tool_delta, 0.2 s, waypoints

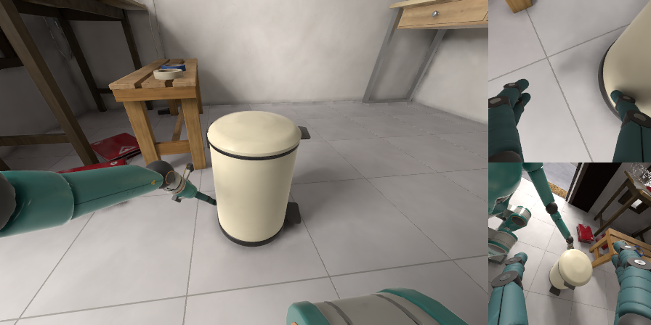R 207 -177 299, -83 55 -3, -31 -41 86, 126, tips 0 -75 146, 12 74 147, -12 74 147. L -173 481 478, 17 85 50, 94 2 -34, 124, tips 0 73 145, 12 -69 146, -12 -69 146. Camera 560, 0 56 83, 100 0 0

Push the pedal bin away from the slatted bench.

R500500500 L500497499499500499502t500511496i500500500m500500500
